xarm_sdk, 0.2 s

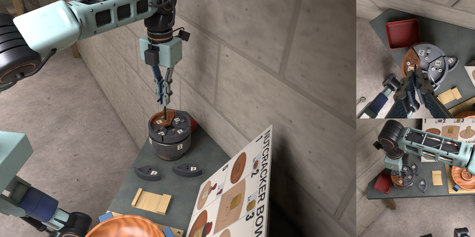R 509 268 191, 0 0 -100, 92 -40 1, 4. Base. Camera 670 -415 674, -14 77 -62, 99 16 -1
arm.set_servo_cartesian([508.6, 267.9, 190.6, 179.6, 0.1, 66.4])
arm.set_gripper_position(22)
base.move(0.0, 0.0, 0.0)

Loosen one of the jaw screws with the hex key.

arm.set_servo_cartesian([509.5, 268.1, 189.6, 179.9, -0.4, 95.7])
arm.set_gripper_position(0)
base.move(0.0, 0.1, 0.0)
